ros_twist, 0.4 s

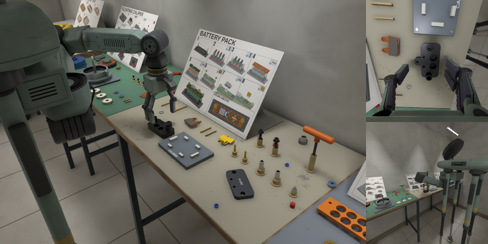R 531 48 68, -1 0 -100, -100 -5 1, 83. Base. Camera 89 -738 572, 48 71 -52, 81 -58 -5

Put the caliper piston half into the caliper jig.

twist: {linear: {x: 0.001, y: 0.001, z: -0.063}, angular: {x: -0.01, y: -0.01, z: 0.00}}
gripper: {position: 0.083}
cmd_vel: {linear: {x: 0.000, y: 0.000}, angular: {z: 0.000}}
